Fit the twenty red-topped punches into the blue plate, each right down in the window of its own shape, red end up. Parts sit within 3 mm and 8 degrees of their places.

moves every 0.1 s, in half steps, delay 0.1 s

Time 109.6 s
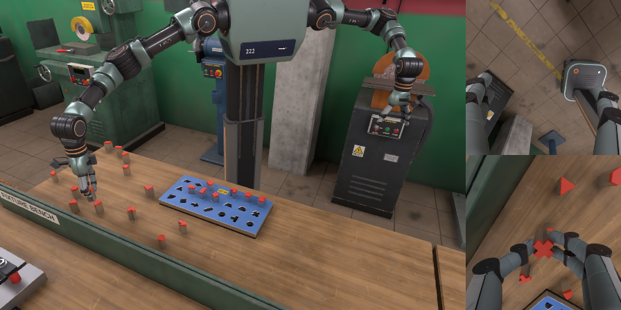C531 R385652444500600500472500596015t500483645i512515646m488515646e406567515 L665632530500600500406500467126t500575645i512426647m488426647e663545604

R613496500500474500500
R628496500500472500500
R634496501500472500500
R636496498500472500500
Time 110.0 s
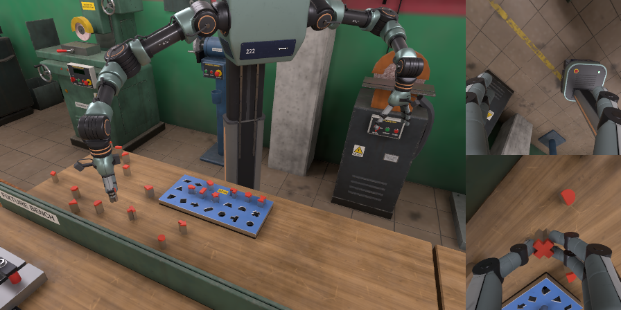C531 R409652443499600500454499589015t500483645i512515646m488515646e406569518 L665632530500600500406500467126t500575645i512426647m488426647e663545604

R636498498501472498500
R634498497501474498500
R634498497500476500500
R635496500500478500500
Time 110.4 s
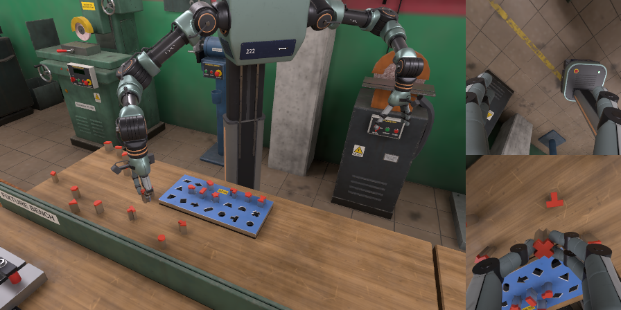C531 R437652442499600501438499578015t500483645i512515646m488515646e418587518 L665632530500600500406500467126t500575645i512426647m488426647e663545604

R635496500500478500500
R635498500500478500500
R630498499500480500500
R633498498501480498500
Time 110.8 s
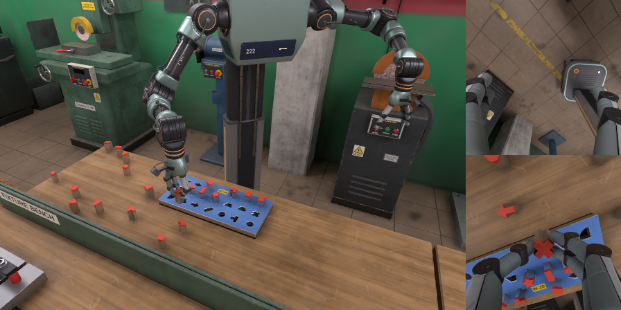C531 R461652442499600501428499569015t500483645i512515646m488515646e435600516 L665632530500600500406500467126t500575645i512426647m488426647e663545604

R631498497500480500500
R633498498500480500500
R632498500500482500500
R632498500498482499500
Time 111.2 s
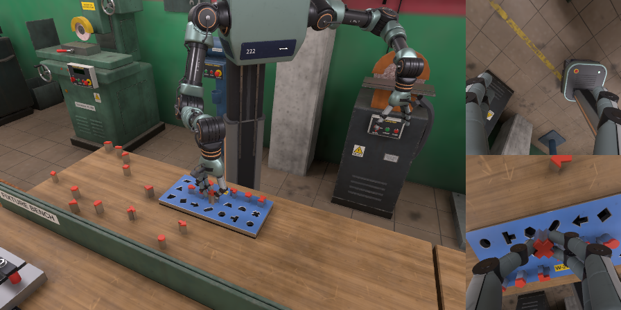C531 R492652441499600501418498557015t500483645i512515646m488515646e471610514 L665632530500600500406500467126t500575645i512426647m488426647e663545604

R623500499498482499500
R612502499500482500500
R581518499500486500500
R549534500500490500500
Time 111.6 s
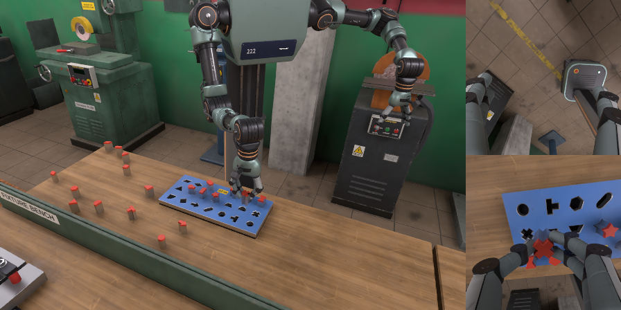C531 R518653440498600501411498546015t500483645i512515646m488515646e493608514 L665632530500600500406500467126t500575645i512426647m488426647e663545604

R521538501
R504526500
R494512501
R496504502
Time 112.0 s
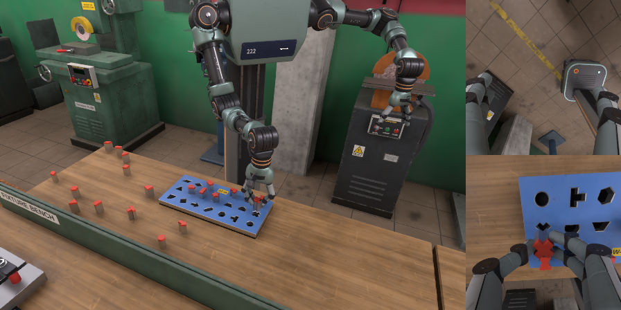C531 R522659440498600501410498543015t500483645i512515646m488515646e495607514 L665632530500600500406500467126t500575645i512426647m488426647e663545604

hold
hold
hold
hold
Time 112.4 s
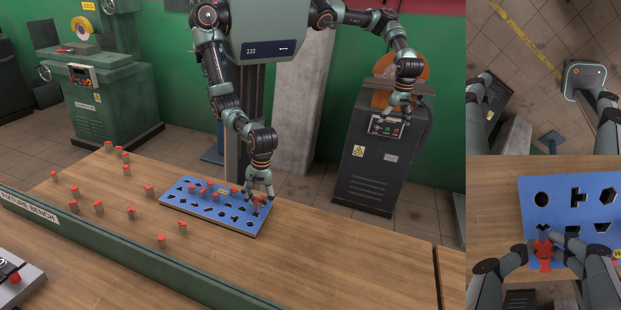C531 R522660440498600501410498543015t500483645i512515646m488515646e494608514 L665632530500600500406500467126t500575645i512426647m488426647e663545604

R496496500
R494496499
hold
hold
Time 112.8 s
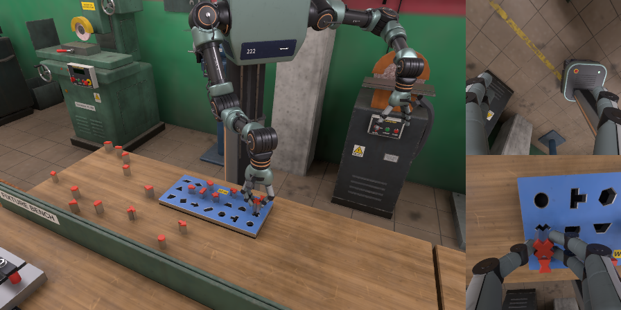C531 R522660440498600501410498543015t500483645i512515646m488515646e494608514 L665632530500600500406500467126t500575645i512426647m488426647e663545604

hold
R496502502
R496508502
R497510501
R499510502
R497508501
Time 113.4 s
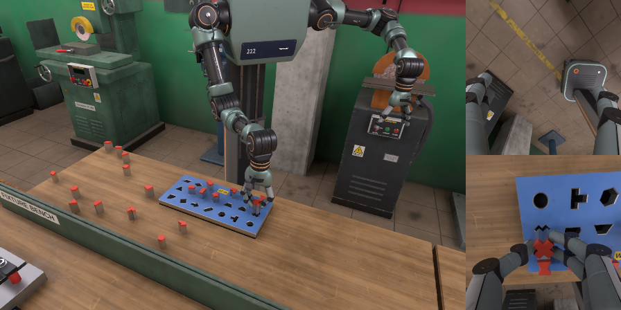C531 R522662440498600501410498543015t500483645i512515646m488515646e494608514 L665632530500600500406500467126t500575645i512426647m488426647e663545604

R499510502
R497510501
R499512502
R497512501
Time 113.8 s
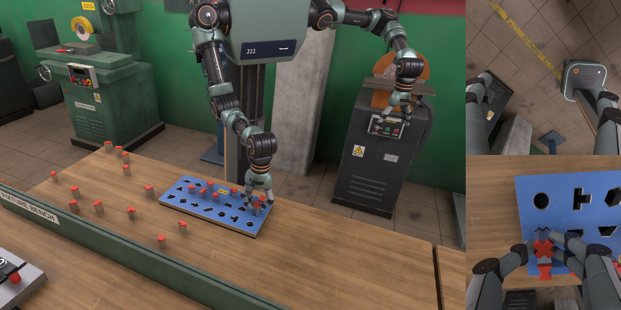C531 R522664440498600501410498543015t500483645i512515646m488515646e494608514 L665632530500600500406500467126t500575645i512426647m488426647e663545604

R497514501
R496510502
R497506501
hold
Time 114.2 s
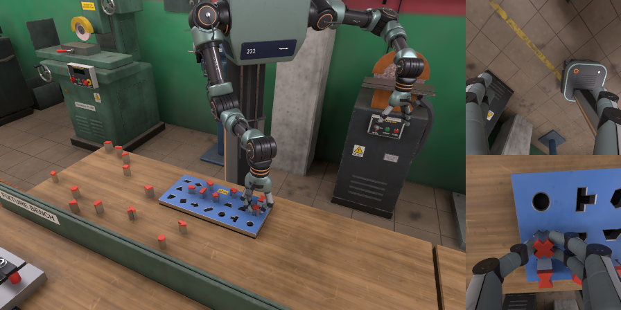C531 R522667440498600501410498543015t500483645i512515646m488515646e493608514 L665632530500600500406500467126t500575645i512426647m488426647e663545604

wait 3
R496500502t500508497i500494498m500494498
Rt500503499i500498499m500498499
Rt500499500i500501500m500501500
R499498502t500498500i500502500m500502500
Rt500497500i500503500m500503500
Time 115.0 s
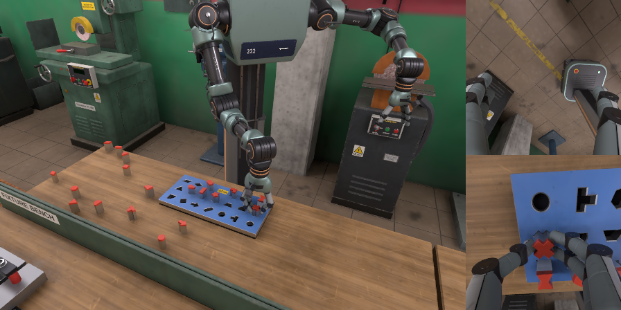C531 R522668440498600500410498543017t500482645i512517647m488517646e493608514 L665632530500600500406500467126t500575645i512426647m488426647e663545604

hold
Rt500498500m500502500
Rt500499500i500502500
R496496502m500501500
R496484502
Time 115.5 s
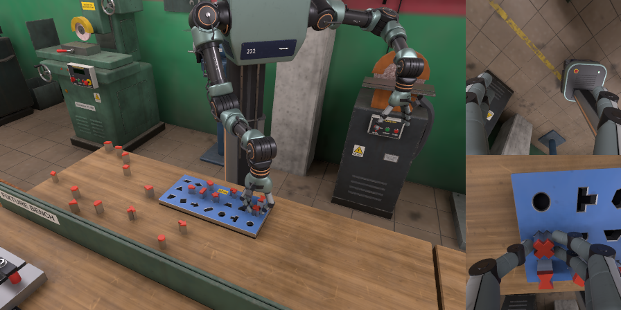C531 R522667440498600501410498543023t500479645i512520647m488519647e494608514 L665632530500600500406500467126t500575645i512426647m488426647e663545604

R496470500t500499500m500501500
R490454496498502499500
R476448492m500501500
R444464479500506500500
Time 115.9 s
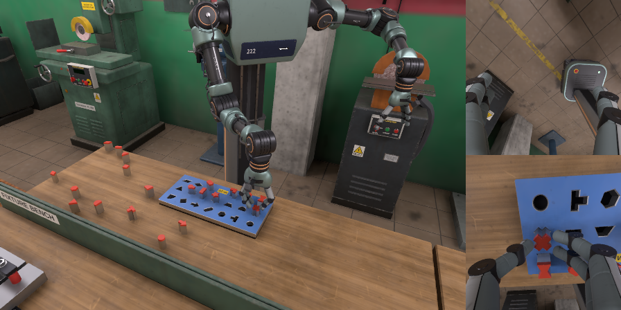C531 R521661439499600500410499544025t500478645i512520647m488520647e493608514 L665632530500600500406500467126t500575645i512426647m488426647e663545604

R415484466500510500500
R391496455500514500500
R386500452501514498500
R382500452501516498500
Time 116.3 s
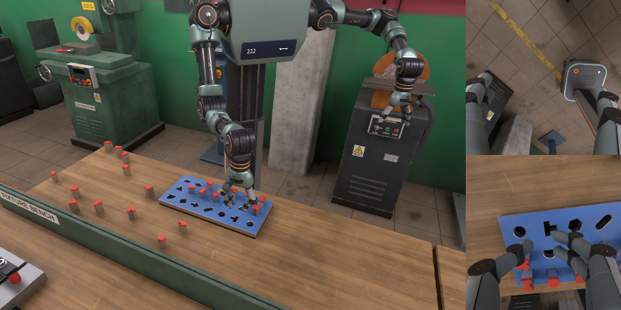C531 R503658432499600500414499550025t500478645i512520647m488521647e482607508 L665632530500600500406500467126t500575645i512426647m488426647e663545604

R382498452498516499500
R384496451498514499500
R382498452500514500500
R382498452500514500500
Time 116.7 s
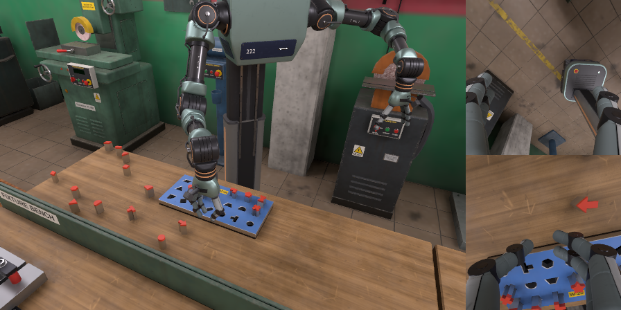C531 R477658420499600500420499560025t500478645i512520647m488521647e461601498 L665632530500600500406500467126t500575645i512426647m488426647e663545604

R383498453498514499500
R389498454498514499500
R399500458498514499500
R430506473
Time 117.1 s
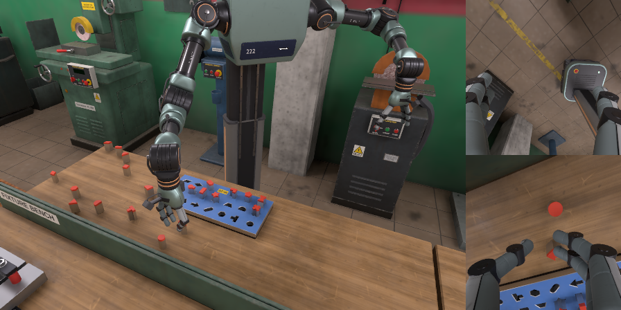C531 R456658411500600500426500567025t500478645i512520647m488521647e453594492 L665632530500600500406500467126t500575645i512426647m488426647e663545604

R460510484499504502500
R486508496499502502500
R496502500
hold
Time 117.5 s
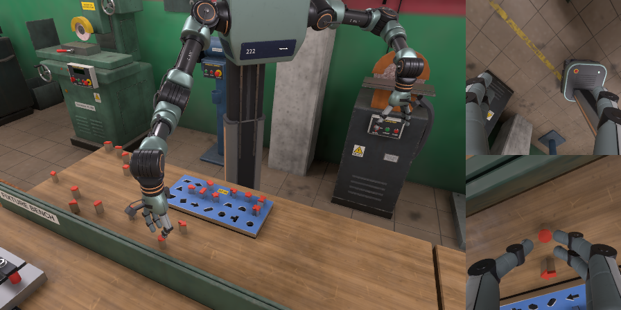C531 R449660408500600500428500570025t500478645i512520647m488521647e452588487 L665632530500600500406500467126t500575645i512426647m488426647e663545604

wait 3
R501498503
hold
R501498503
hold
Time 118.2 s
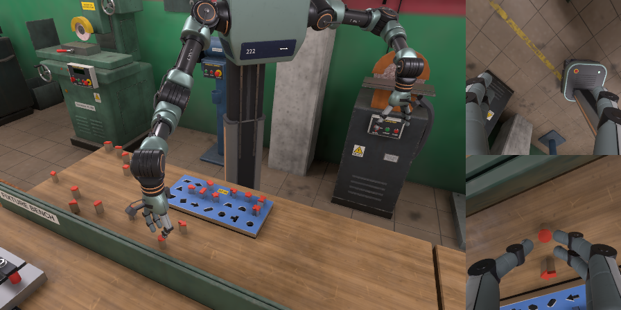C531 R449660408500600500428500570025t500478645i512520647m488521647e452589487 L665632530500600500406500467126t500575645i512426647m488426647e663545604

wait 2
R499506502501498498500
R499516502
R499532502
R499544502500498500500t500504500i500496500m500496500
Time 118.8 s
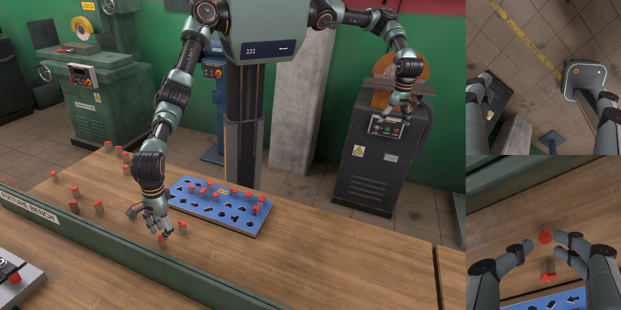C531 R449663408501600500428500569025t500478645i512520647m488521647e453588486 L665632530500600500406500467126t500575645i512426647m488426647e663545604

R501538503t500505500i500495500m500495500
R501524503i500495500m500495500
R498510503t500505500i500495500m500495500
Rt500505500i500500499m500495500
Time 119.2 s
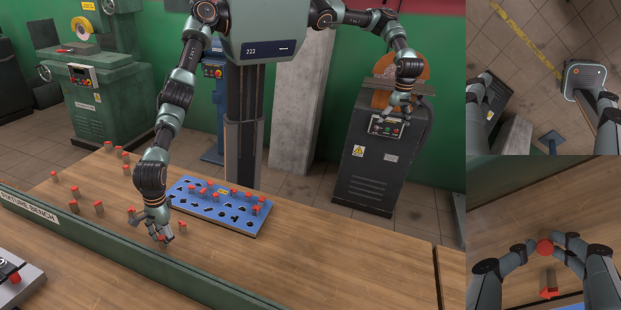C531 R449669408501600500427500569016t500483645i512516647m488516647e456586484 L665632530500600500406500467126t500575645i512426647m488426647e663545604

Rt500501500i500499500m500499500
Rt500504499i500496499m500497499
Rt500507496i500492497m500494497
Rt500511495i500490496m500492496
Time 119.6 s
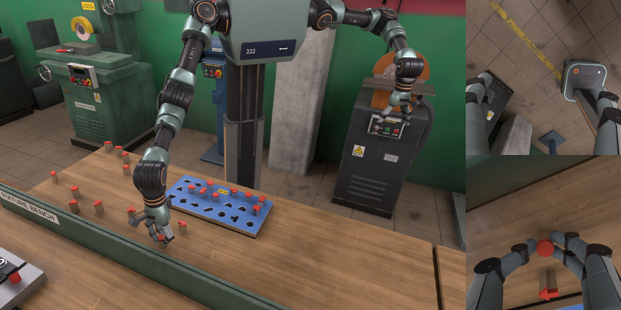C531 R449669408501600500427500569014t500484646i512515647m488515647e456587484 L665632530500600500406500467126t500575645i512426647m488426647e663545604

Ri500492497m500492497
R499498502i500492498
hold
hold
R503484502
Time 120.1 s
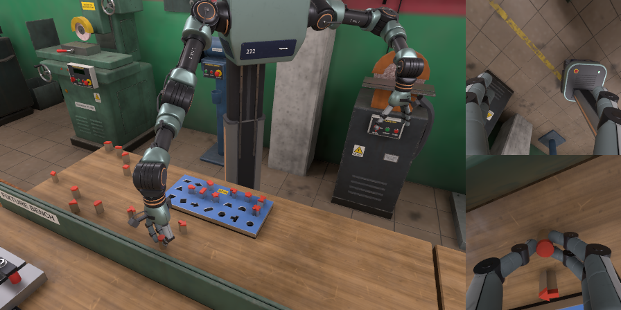C531 R449670408501600500427500569013t500485645i512515646m488514646e456586484 L665632530500600500406500467126t500575645i512426647m488426647e663545604

R513466506500498500500
R536444513500492500500
R560428521500488500500
R586428528500484500500
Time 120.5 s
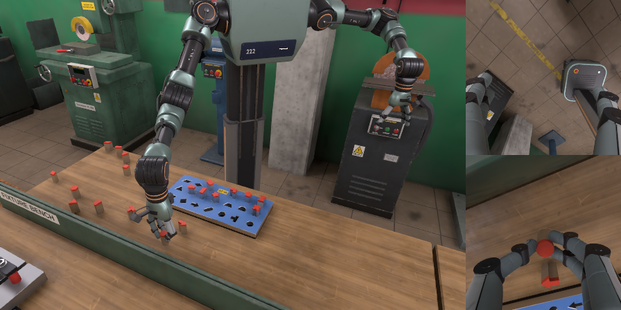C531 R454662410500600500425500566013t500485645i512515647m488514646e454592489 L665632529500600500406500467126t500575645i512426647m488426647e663545604

R606444534500480500500
R625464538500476500500
R629482539501474498500
R628494537503474499500
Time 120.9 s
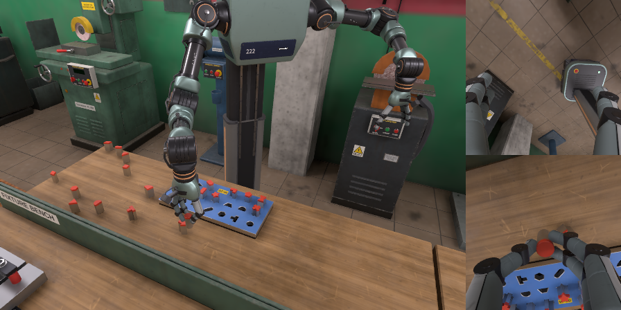C531 R476652416500600500416500554013t500485645i512515647m488514646e463599495 L665632530500600500406500467126t500575645i512426647m488426647e663545604

R625500538502476501500
R622498539500476500500
R621500540500476500500
R606510534501478498500
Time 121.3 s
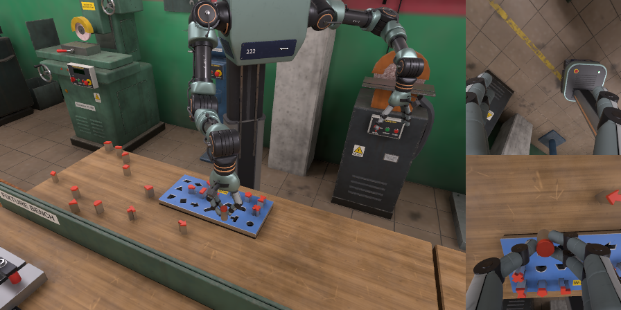C531 R499652423499600501409499541013t500485645i512515647m488514646e477602499 L665632530500600500406500467126t500575645i512426647m488426647e663545604

R577528524501484498500
R543536515500490500500
R515534507
R499520502
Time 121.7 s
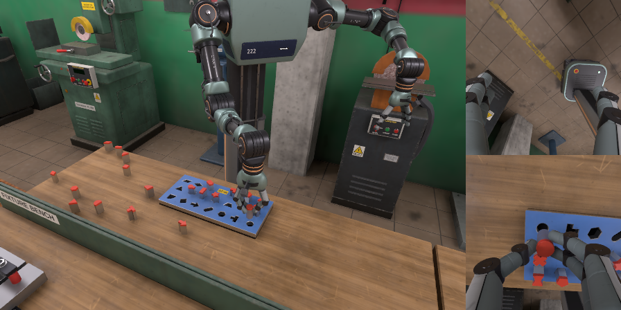C531 R517658428499600501404499529013t500485645i512515647m488514646e490603503 L665632530500600500406500467126t500575645i512426647m488426647e663545604

R494510501
R497500501
hold
hold
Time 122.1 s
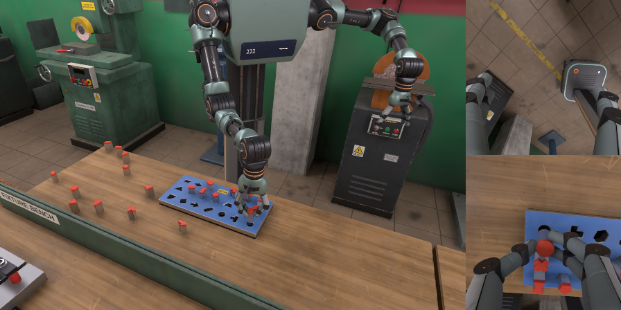C531 R517660428499600501404499529013t500485645i512515647m488514646e490603503 L665632530500600500406500467126t500575645i512426647m488426647e663545604

hold
hold
R496496500i500491496
hold
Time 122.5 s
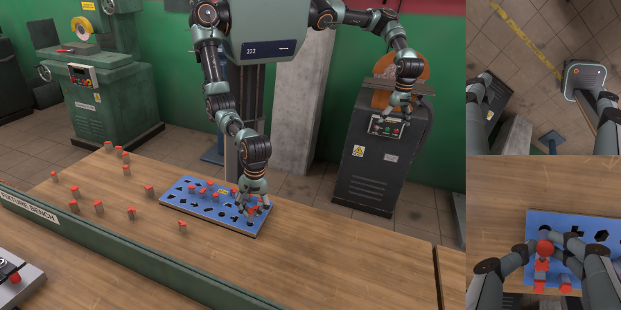C531 R517660428499600501404499529013t500485645i512515647m488514646e490603503 L665632530500600500406500467126t500575645i512426647m488426647e663545604

hold
hold
R496502502499502502500
R496508502
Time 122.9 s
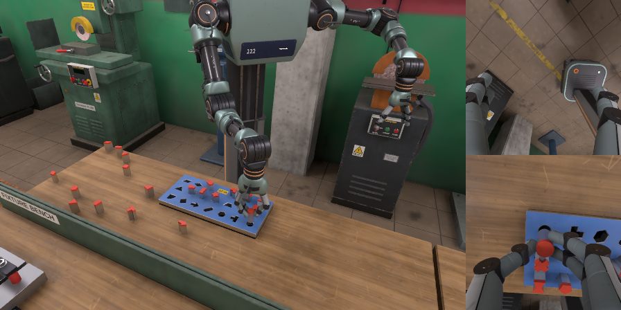C531 R517660428499600501404499529013t500485645i512514646m488514646e490603503 L665632530500600500406500467126t500575645i512426647m488426647e663545604

R498512503499504502500
R498510503499504502500
R498508503
R499508502
